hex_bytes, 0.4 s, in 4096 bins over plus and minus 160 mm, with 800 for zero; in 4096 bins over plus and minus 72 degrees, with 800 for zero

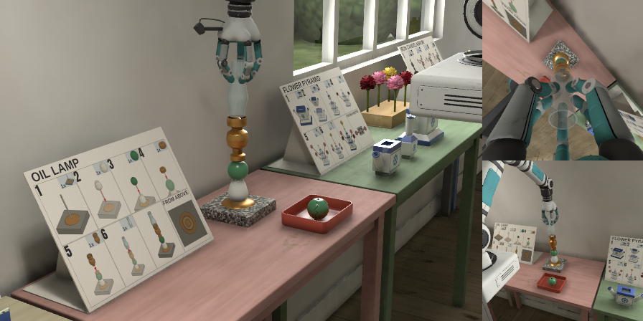R -13 319 1756, -5 100 2, 69 2 73, 29, tips 0 -21 146, 21 -6 146, 13 19 147, -14 19 146, -22 -7 146. Camera 687, 0 29 96, 100 1 0

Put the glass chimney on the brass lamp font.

7A6819831808873809E88800800800800800800800800800800800800800800800
